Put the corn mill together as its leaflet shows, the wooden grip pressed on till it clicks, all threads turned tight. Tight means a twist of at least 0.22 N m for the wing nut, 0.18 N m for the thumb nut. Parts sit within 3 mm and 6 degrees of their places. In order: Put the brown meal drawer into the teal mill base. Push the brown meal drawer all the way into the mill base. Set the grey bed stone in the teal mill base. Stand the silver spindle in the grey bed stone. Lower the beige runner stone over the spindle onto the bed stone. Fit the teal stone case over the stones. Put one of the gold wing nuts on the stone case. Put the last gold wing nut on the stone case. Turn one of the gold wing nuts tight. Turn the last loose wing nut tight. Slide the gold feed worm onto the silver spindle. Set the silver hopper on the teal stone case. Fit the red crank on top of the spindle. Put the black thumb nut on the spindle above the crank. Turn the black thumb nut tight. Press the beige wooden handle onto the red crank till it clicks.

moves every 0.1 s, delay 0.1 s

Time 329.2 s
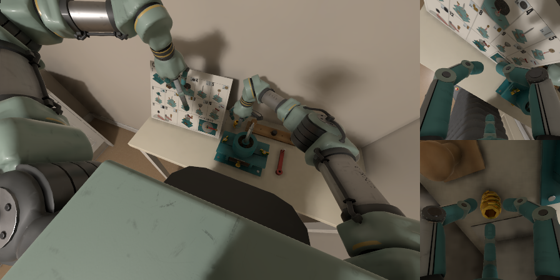C558 R540649369493599510406497466043t500471647i526515646m474515647e572578298 L474586361506595531566472570078t500519646i517490647m410448634e402527326

hold
R501499498
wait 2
Rt500505500i496498500m504497500
hold
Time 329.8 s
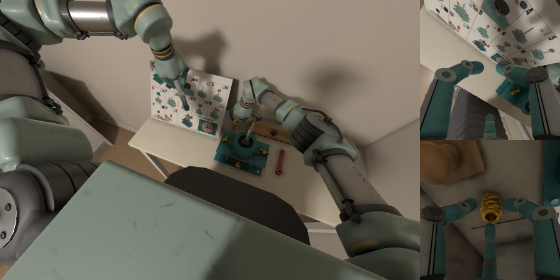C558 R540650369493599511406497466042t500471647i525515646m475514647e572578298 L474586361506595531566472570078t500519646i517490647m410448634e402527326

Rt500505500i496498500m505497500
Rt500505500i496498500m505498500
Rt500505500i496498500m505498500
Rt500505500i496497500m501500500
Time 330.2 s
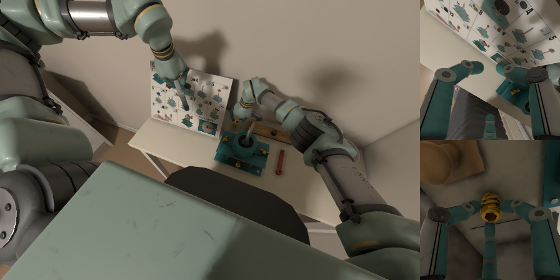C558 R540650369493599511406497466032t500477647i521513647m479512647e572578298 L474586361506595531566472570078t500519646i517490647m410448634e402527326

Rt500503499i496497499m505497498
Rt500511495i486492493m516491492
Rt500515492i481489489m521488488
Rm520489489
R500494497
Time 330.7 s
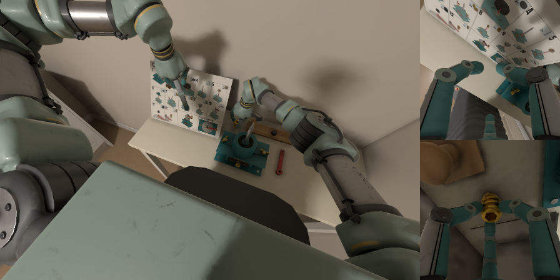C558 R540650369493599511406497466028t500480646i520511646m481511646e571578298 L474586361506595531566472570078t500519646i517490647m410448634e402527326

R500486497
R503470497500495500500
R508452495500487500500
R512437490499479500500t500515493i480489489m520488489
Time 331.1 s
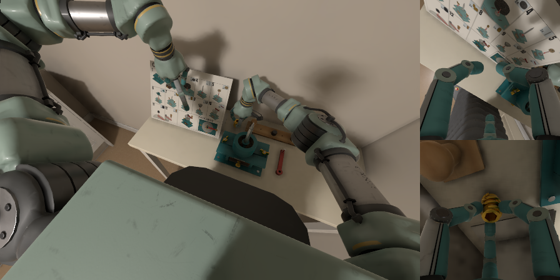C558 R540647369493599511406497465027t500480646i520511646m481511646e573577298 L474586361506595531566472570078t500519646i517490647m410448634e402527326

R513428484499472499500t500517492i478488487m522487487
R512426477499469499500t500519491i475486485m525485485
R509427469499468500500t500520490i474486484m526485484
R505431461499468500500
